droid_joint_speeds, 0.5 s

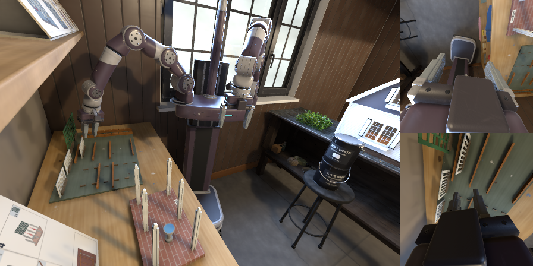R joints 65 39 15 94 -20 23 90, 233 -625 998, -4 -23 -97, -70 70 -13, 31. L joints -28 21 4 100 0 55 28, 413 0 1162, 0 0 -100, 0 -100 0, 94. Torso joints 815. Base. Camera 1042 -256 1448, -87 17 -46, 14 98 11

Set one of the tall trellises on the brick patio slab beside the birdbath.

[0.48, 0.42, -0.27, -0.62, 0.63, 0.44, -0.36, 0.67, 0.00, 0.00, 0.00, 0.00, 0.00, 0.00, 0.00, 0.00, 0.000, 0.000, 0.000, 0.000]
